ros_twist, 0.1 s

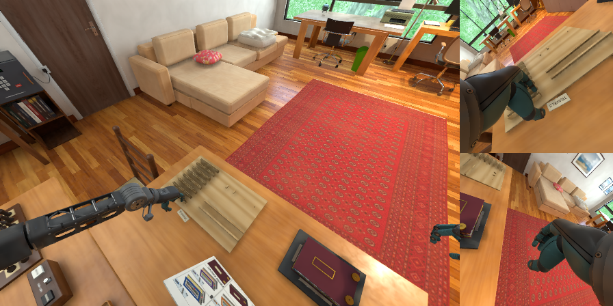R 601 -542 226, 0 -1 -100, 71 70 -1, 33, tips 15 23 124, 24 71 125, 6 71 125, -10 40 66. L 462 382 81, -1 1 -100, -91 41 1, 28, tips 15 -20 124, 15 -82 125, 6 -44 75, -10 -40 66. Base. Camera 233 28 818, 62 24 -75, 36 -93 0

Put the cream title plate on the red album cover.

right_twist: {linear: {x: 0.000, y: 0.000, z: 0.000}, angular: {x: 0.00, y: 0.00, z: 0.00}}
right_gripper: {position: 0.033}
right_thumb: {thumb_x: 0.000, thumb_y: 0.000, thumb_z: 0.000}
right_index: {index_x: 0.000, index_y: 0.000, index_z: 0.000}
right_middle: {middle_x: 0.000, middle_y: 0.000, middle_z: 0.000}
right_ring: {ring_x: 0.000, ring_y: 0.000, ring_z: 0.000}
left_twist: {linear: {x: 0.000, y: 0.000, z: 0.000}, angular: {x: 0.00, y: 0.00, z: 0.00}}
left_gripper: {position: 0.028}
left_thumb: {thumb_x: -0.001, thumb_y: 0.015, thumb_z: 0.000}
left_index: {index_x: 0.000, index_y: 0.028, index_z: 0.001}
left_middle: {middle_x: 0.000, middle_y: 0.000, middle_z: 0.000}
left_ring: {ring_x: 0.000, ring_y: 0.000, ring_z: 0.000}
cmd_vel: {linear: {x: 0.000, y: 0.000}, angular: {z: 0.00}}
